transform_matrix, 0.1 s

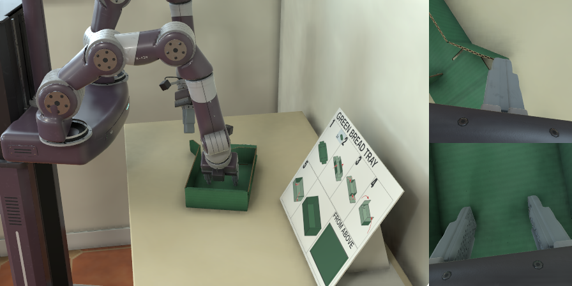R 429 -1 20, 1 56 -83, 100 -1 0, 64. L 301 206 70, 9 -51 -86, -59 67 -46, 0. Base. Camera 635 -1638 980, -12 88 -46, 99 13 -1
right matrix: 0.003 1.000 0.005 0.429 0.830 -0.006 0.558 -0.001 0.558 0.003 -0.830 0.020; gripper: 0.064
left matrix: -0.803 -0.589 0.090 0.301 -0.546 0.666 -0.508 0.206 0.239 -0.457 -0.857 0.070; gripper: 0.000
base: 0.000 0.000 0.000

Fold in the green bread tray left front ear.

right matrix: 0.000 1.000 0.009 0.428 0.834 -0.005 0.552 -0.001 0.552 0.007 -0.834 0.014
left matrix: -0.860 -0.508 0.052 0.285 -0.463 0.731 -0.502 0.175 0.217 -0.455 -0.863 0.056
